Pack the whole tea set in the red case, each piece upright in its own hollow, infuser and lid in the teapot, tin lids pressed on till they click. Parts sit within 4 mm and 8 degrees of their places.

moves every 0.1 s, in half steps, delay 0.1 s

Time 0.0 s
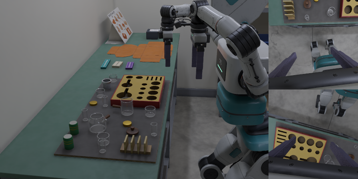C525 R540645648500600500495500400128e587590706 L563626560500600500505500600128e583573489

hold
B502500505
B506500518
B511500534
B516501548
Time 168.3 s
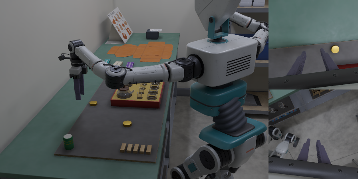C525 R629660739500600500566500575023e692624712 L423676607497600501510499600054e477628555

L484504392499476498500
L486504393499476498500
L490504390499478498500
L494506390499478498500
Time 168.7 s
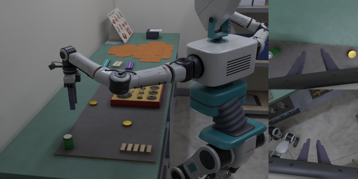C525 R629660739500600500566500575023e692624712 L420676583498600500492500600054e482628543

L497506391499478498500
L500506391499480498500
L503508392499480498500
L507510391500478500500
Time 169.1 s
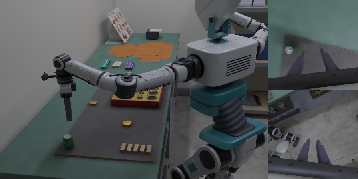C525 R629660739500600500566500575023e692624712 L420678558500600500475500597054e489628533

L510510396500480500500
L509512414499484498500e523506473
L507514436499488498500e513506483
L503510467e508504490
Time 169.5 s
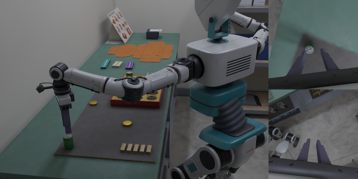C525 R628660739500600500566500575023e692624712 L422681539500600500463500593054e494629526

hold
hold
hold
hold
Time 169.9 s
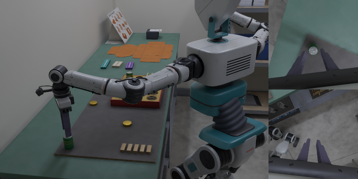C525 R629660739500600500566500575023e692623712 L422681537500600500463500593054e494629526

L500500500
L500510500
L500528500
L500542500
L500546500
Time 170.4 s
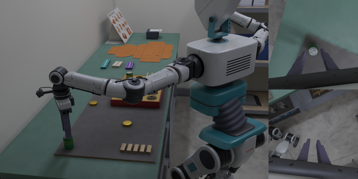C525 R629660739500600500566500575023e692623712 L422685538500600500463500593054e495629525

L500538500
L500524500
L500512500
hold
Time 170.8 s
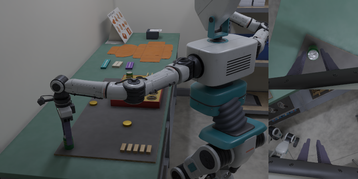C525 R629660739500600500566500575023e692623712 L422693538500600500463500593054e495629525

hold
L500500500500500500482
hold
hold
hold
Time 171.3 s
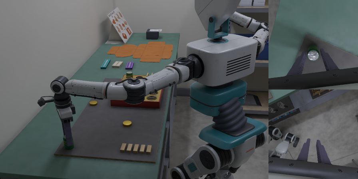C525 R629660739500600500566500575023e692623712 L422693538500600500463500593041e495629525

hold
hold
L500480507
L499464522
L499464555
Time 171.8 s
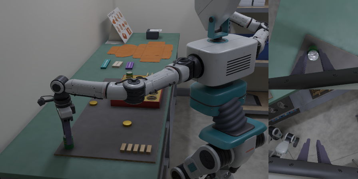C525 R628660739500600500566500575023e692623712 L422690539500600500463500593041e495629525

L499470588
L500474604
L502478608
L505480608
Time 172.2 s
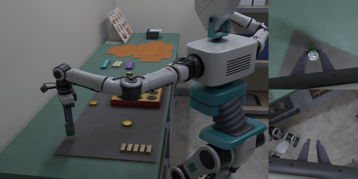C525 R629660739500600500566500575023e692623712 L422683561500600499463501593041e489628531

L509480608
L512480608
L514482607
L518482607
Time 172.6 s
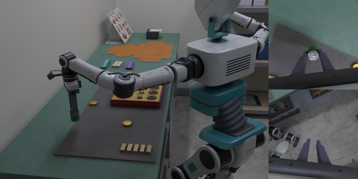C525 R629660739500600500566500575023e692623712 L424679583500600500463501593041e483628542

L520482606
Re499500498 L524482605e477490553
L529484605
L530482604
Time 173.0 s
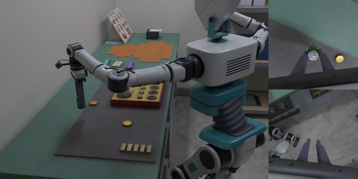C525 R629660739500600500566500575023e692623712 L430675609500600500463500593041e477627554

L534484602
L538484601
L543484601
L544484600
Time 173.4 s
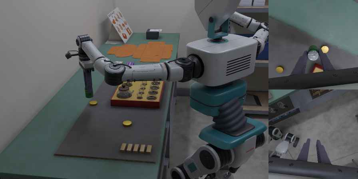C525 R629660739500600500566500575023e692623712 L438672629500600499463501593041e474625569

L548484598
L551486596
L554486593
L558486591
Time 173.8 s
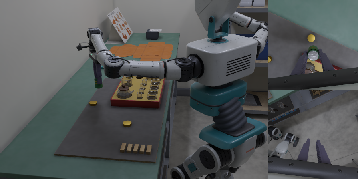C525 R629660739500600500566500575023e692623712 L449668651500600499463501593041e474623586

L559486590e512482568
L563488588e516480570
L566488586e521476567
L568492585e526478571
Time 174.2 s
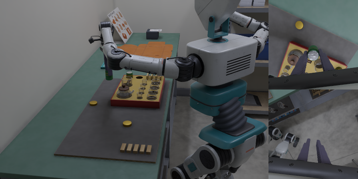C525 R629661739500600500566500575023e692623712 L465665673500600499463501593041e477619603

L570494584e531484571
L575502581
L576504579
L577510577
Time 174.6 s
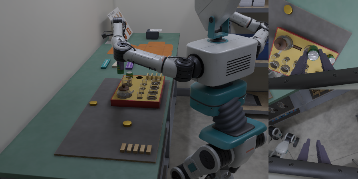C525 R629660739500600500566500575023e692623712 L481665691500600499463501593041e486616619

L579514573
L576522568
L569530560
L553544542
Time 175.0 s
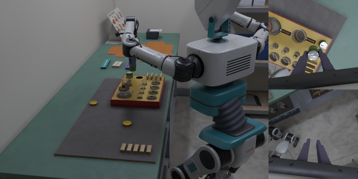C525 R629660739500600500566500575023e692623712 L499670706500600499463501593041e496618633

L532552525
L514542510
L504526502
L500516500
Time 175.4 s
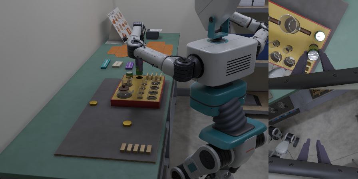C525 R628660739500600500566500575023e692623712 L503679710500600500463500593041e498622636

L498512501
L500506500
L500502500
hold
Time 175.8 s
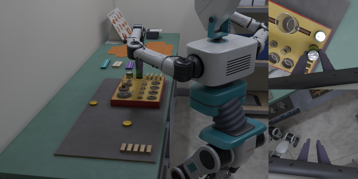C525 R629660739500600500566500575023e692623712 L503681710500600500463500593041e498623635

hold
L501504502
L501510502
L500516500
